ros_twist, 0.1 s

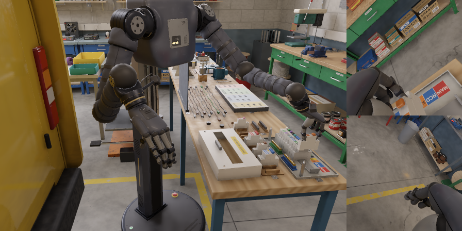R 428 -436 282, 0 0 -100, 100 0 0, 96, tips 15 -12 123, 21 106 124, 4 106 125, -13 107 122, -28 104 102. L 653 239 141, -2 0 -100, -67 -74 1, 25, tips 15 -19 124, 15 -72 125, 7 -45 62, -10 -42 56, -22 -42 51. Base. Camera 870 -843 664, -62 67 -41, 73 68 0

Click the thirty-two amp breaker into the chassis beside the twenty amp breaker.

right_twist: {linear: {x: 0.000, y: 0.000, z: 0.000}, angular: {x: 0.00, y: 0.00, z: 0.00}}
right_gripper: {position: 0.096}
right_thumb: {thumb_x: 0.000, thumb_y: 0.000, thumb_z: 0.000}
right_index: {index_x: 0.000, index_y: 0.000, index_z: 0.000}
right_middle: {middle_x: 0.000, middle_y: 0.000, middle_z: 0.000}
right_ring: {ring_x: 0.000, ring_y: 0.000, ring_z: 0.000}
right_little: {little_x: 0.000, little_y: 0.000, little_z: 0.000}
left_twist: {linear: {x: -0.007, y: 0.011, z: -0.154}, angular: {x: 0.00, y: 0.00, z: 0.00}}
left_gripper: {position: 0.010}
left_thumb: {thumb_x: 0.000, thumb_y: 0.000, thumb_z: 0.000}
left_index: {index_x: 0.000, index_y: 0.000, index_z: 0.000}
left_middle: {middle_x: 0.000, middle_y: 0.000, middle_z: 0.000}
left_ring: {ring_x: 0.000, ring_y: 0.000, ring_z: 0.000}
left_little: {little_x: 0.000, little_y: 0.000, little_z: 0.000}
cmd_vel: {linear: {x: 0.000, y: 0.000}, angular: {z: 0.00}}
